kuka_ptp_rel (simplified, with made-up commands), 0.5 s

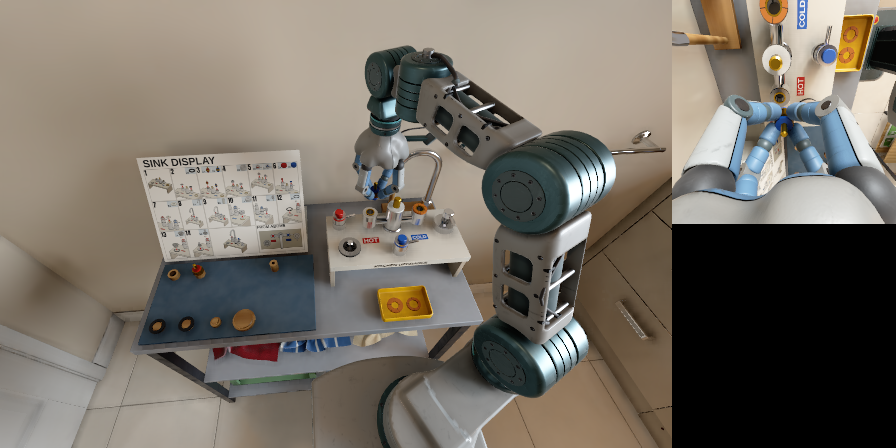R joints 64 -88 19 75 2 86 -109, 503 20 262, 0 0 -100, -67 74 0, 19, tips 0 -17 157, 18 0 157, 0 20 157, -20 0 157. Torso joints 578. Base. Head -5 50. Camera 17 156 726, 64 -6 -77, -9 -100 0

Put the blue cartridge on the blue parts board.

PTP_REL {A1 -4.79, A2 -8.73, A3 10.33, A4 -8.35, A5 -1.32, A6 -2.08, A7 33.64}
GRIP(3.9)
SET_index({index_x 0.8, index_y 0.0, index_z 0.9})
SET_torso({t1 4.6})
